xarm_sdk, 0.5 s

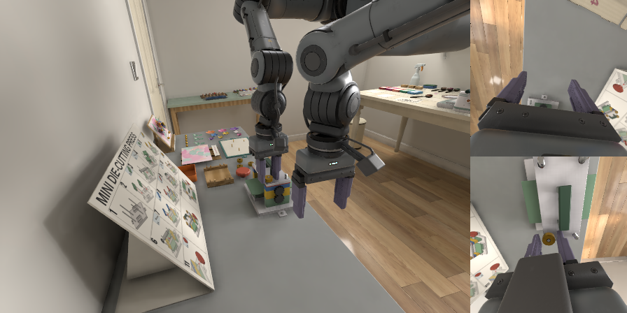R 410 58 115, 0 0 -100, -99 -10 0, 33. L 373 251 146, 0 0 -100, 100 0 0, 83. Base. Camera 606 572 439, -18 -89 -42, -97 23 -7
right.set_servo_cartesian([410.1, 58.2, 114.9, 180.0, -0.1, -84.2])
right.set_gripper_position(302)
left.set_servo_cartesian([373.5, 250.7, 146.1, -179.9, -0.1, 89.8])
left.set_gripper_position(752)
base.move(0.0, 0.0, 0.0)

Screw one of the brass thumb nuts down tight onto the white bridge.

right.set_servo_cartesian([410.1, 58.2, 114.9, 180.0, -0.1, -101.4])
right.set_gripper_position(130)
left.set_servo_cartesian([373.5, 250.8, 146.1, -179.9, -0.1, 89.8])
